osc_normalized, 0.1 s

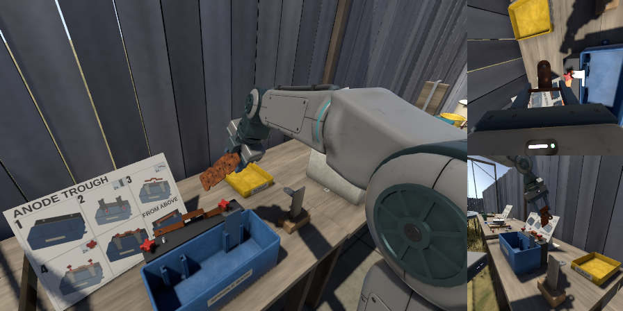R 539 191 311, 40 32 -86, -70 -49 -51, 56. Base. Camera 13 156 657, 84 6 -53, 7 -100 0

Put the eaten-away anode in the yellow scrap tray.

[0.109, -0.089, -0.012, 0.094, 0.075, -0.211, 0.17, 0.000, 0.000, 0.000]
